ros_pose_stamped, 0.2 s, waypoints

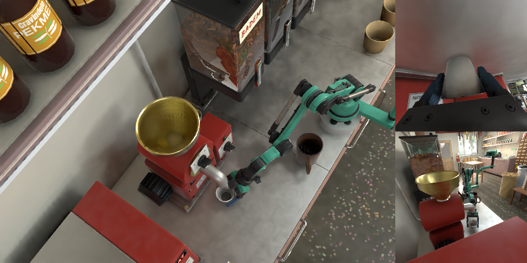R 472 -175 30, 64 -34 -69, 48 88 0, 59. Camera 729 130 1332, -28 -36 -89, -58 80 -15
pose: {position: {x: 0.4719, y: -0.1754, z: 0.0302}, orientation: {x: 0.226, y: 0.892, z: -0.095, w: 0.380}}
gripper: {position: 0.0586}

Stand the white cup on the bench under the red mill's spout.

pose: {position: {x: 0.4719, y: -0.1753, z: 0.0282}, orientation: {x: 0.227, y: 0.892, z: -0.095, w: 0.379}}
gripper: {position: 0.0756}
